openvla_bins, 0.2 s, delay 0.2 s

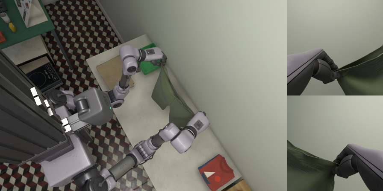R 267 102 1099, 22 -7 97, 69 -69 -21, 0, tips 10 43 124, 21 50 126, 5 54 127, -11 47 121, -28 48 109. L 104 -171 1200, 46 32 83, -85 43 31, 0, tips 14 -38 125, 21 -51 126, 5 -51 127, -11 -47 122, -28 -48 109. Base. Camera 1641, 6 -37 -93

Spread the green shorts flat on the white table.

128 128 128 128 128 128 1 128 128 128 128 128 128 128 128 128 128 128 128 128 128 128 128 128 128 128 128 128 0 128 128 128 128 128 128 128 128 128 128 128 128 128 128 128 129 127 128
